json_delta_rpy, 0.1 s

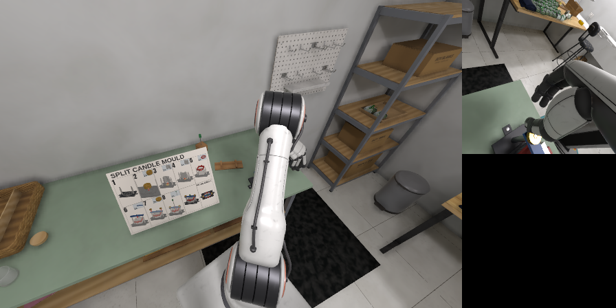R 340 -508 136, -1 1 -100, -93 -37 0, 36, tips 25 38 177, 34 95 177, 9 95 178, -14 57 94, -30 55 85. Base. Head -36 45. Camera 0 117 842, 57 -42 -70, -59 -81 0

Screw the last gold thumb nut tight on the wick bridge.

{"arm": {"position": {"x": -3.0, "y": 7.1, "z": 0.3}, "grip": 0.22, "thumb": {"thumb_x": -0.2, "thumb_y": -0.9, "thumb_z": 0.2}}}
